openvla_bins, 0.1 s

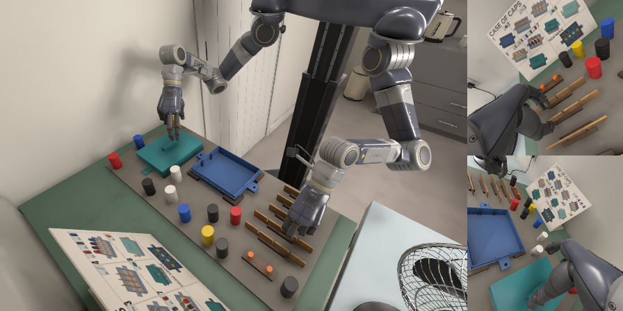R -196 -104 797, -2 71 70, -5 70 -71, 96, tips 15 -12 123, 23 106 124, 6 106 125, -10 40 66, -21 39 59. L 166 195 621, -2 72 70, 62 -54 57, 29, tips 15 -25 124, 24 -69 125, 6 -69 125, -10 -40 66, -21 -39 59. Base. Camera 656, 2 -72 -70

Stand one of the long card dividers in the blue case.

128 128 128 128 128 128 255 128 128 128 128 128 128 128 128 128 128 128 128 128 128 128 128 129 130 128 128 128 78 128 128 128 128 128 128 128 128 128 128 128 128 128 128 128 128 128 128
